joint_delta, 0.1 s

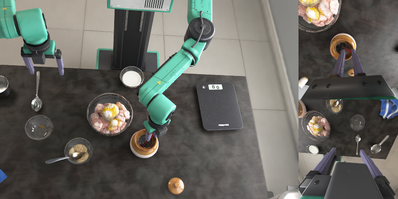R joints 110 64 -90 81 -84 108 -163, 448 -304 274, 0 0 -100, 0 -100 0, 80. L joints 85 4 -91 47 87 -85 72, 592 52 92, 1 -1 -100, -49 87 -2, 20. Torso joints 695. Camera 997 -97 1170, -45 12 -88, 2 99 12

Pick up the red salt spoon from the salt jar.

L499502508504499514502500
